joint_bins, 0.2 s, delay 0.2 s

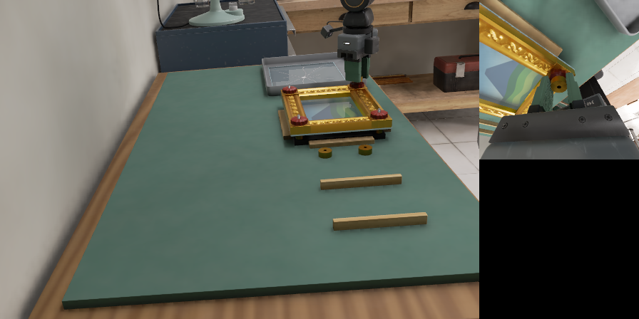R joints 10 16 110 0 54 -164, 468 -71 91, 0 0 -100, -43 -90 0, 25. Torso joints 431. Base. Camera 359 1165 448, 30 -86 -42, -95 -29 -8

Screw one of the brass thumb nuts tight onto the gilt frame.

128 128 128 128 128 220 1 128 128 128 128
